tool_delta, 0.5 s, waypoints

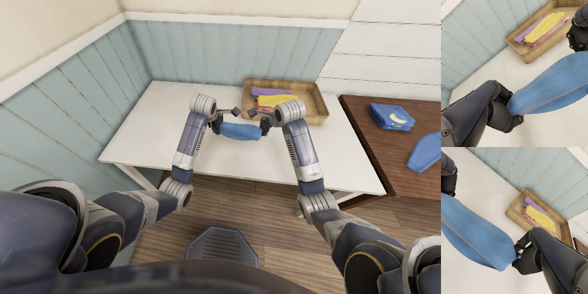R 187 512 435, -6 100 -6, 10 7 99, 9, tips 8 43 122, 21 50 125, 4 84 125, -12 62 121, -28 88 110. L -9 515 462, 6 100 -8, -17 -7 -98, 8, tips 15 -27 125, 24 -58 128, 5 -42 123, -12 -47 121, -27 -49 109. Base. Head 8 55. Camera 662, 0 82 57, 100 0 0

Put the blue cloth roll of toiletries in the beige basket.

R501500499500500500491t509520491i498484492m500500500r500500500l500501500 L500501499500500501492t502469489i495524491m500502499r500500500l500500500 B513485500 E500500
